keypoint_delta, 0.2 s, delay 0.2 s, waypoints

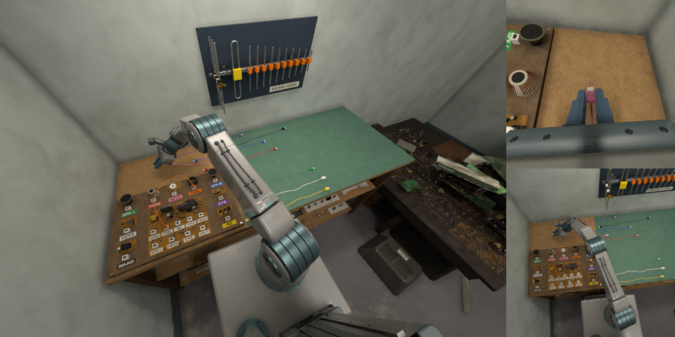R -494 665 553, -70 68 -21, -43 -17 89, 13. Base. Camera 746, 0 78 62, 100 0 0

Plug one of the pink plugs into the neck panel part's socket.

R468445504511522546517518518 B500500500
